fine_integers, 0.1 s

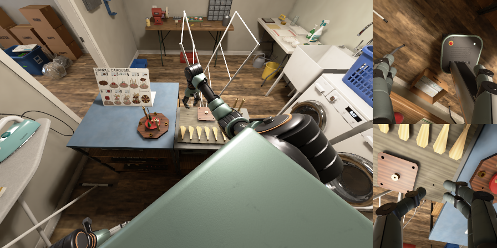R 537 -413 1007, 3 0 -100, 31 95 1, 28, tips 0 -23 146, 12 22 146, -12 22 147. L 225 256 924, 0 4 -100, -3 -100 -4, 126, tips 0 75 145, 12 -74 147, -12 -74 147. Base. Camera 109 -45 1597, 45 -35 -82, -61 -79 0
53655,-41309,100728,4821,30778,76,2804,0,-2335,14568,1151,2191,14640,-1152,2168,14675,22538,25579,92379,-31002,421,-61,12610,0,7514,14544,1151,-7408,14653,-1152,-7408,14653,0,0,0

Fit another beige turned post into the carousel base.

51889,-46427,100804,7918,30307,-438,2810,0,-2314,14494,1152,2241,14635,-1152,2139,14665,22540,25595,92376,-31004,421,-61,12610,0,7516,14543,1152,-7410,14652,-1152,-7410,14652,6,6,0
